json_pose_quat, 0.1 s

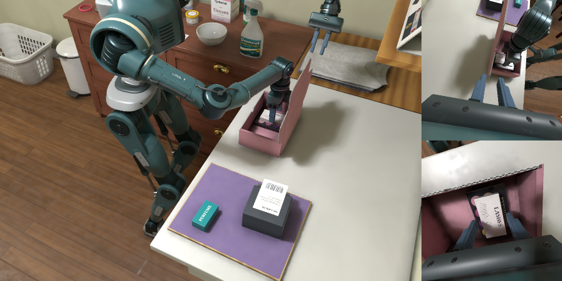R 501 11 54, 0 0 -100, 20 98 0, 62. L 605 153 255, -12 -58 -80, -98 19 0, 24. Base. Camera 560 -1064 1027, -19 66 -73, 96 27 -1
{"right": {"position": [0.501, 0.011, 0.054], "rotation": [0.000, 0.101, 0.995, 0.000], "gripper": 0.062}, "left": {"position": [0.605, 0.153, 0.255], "rotation": [0.243, 0.603, -0.734, 0.197], "gripper": 0.024}, "base": [0.000, 0.000, 0.000]}

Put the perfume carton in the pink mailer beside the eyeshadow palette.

{"right": {"position": [0.500, 0.006, 0.098], "rotation": [0.000, 0.110, 0.994, 0.000]}}
